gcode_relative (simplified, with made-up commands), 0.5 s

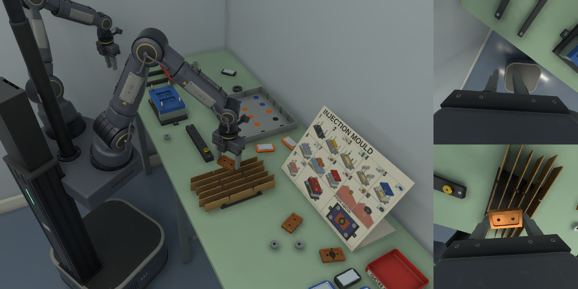R 275 -535 124, 0 -1 -100, -3 -100 1, 72. L 442 270 156, 0 -1 -100, 0 -100 1, 30. Base. Camera -502 -1065 1058, 59 44 -67, 60 -80 0

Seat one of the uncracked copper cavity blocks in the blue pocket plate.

T1 G91 G1 X47.8 Y114.8 Z10.9 A0.1 B0.0 C15.2 S61.9
